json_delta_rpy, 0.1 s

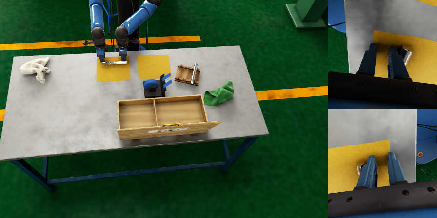R 370 -220 873, 0 0 -100, -100 7 0, 24. L 379 -85 873, 0 0 -100, 100 -7 0, 26. Base. Camera 1544 -139 2312, -46 15 -88, 18 98 8

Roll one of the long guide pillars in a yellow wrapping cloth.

{"right": {"position": {"x": -0.1, "y": 0.0, "z": 1.0}, "rotation": {"roll": -0.1, "pitch": -0.2, "yaw": 0.0}, "grip": 0.21}, "left": {"position": {"x": 0.4, "y": -0.5, "z": 0.9}, "rotation": {"roll": -0.1, "pitch": -0.3, "yaw": 0.0}, "grip": 0.21}}
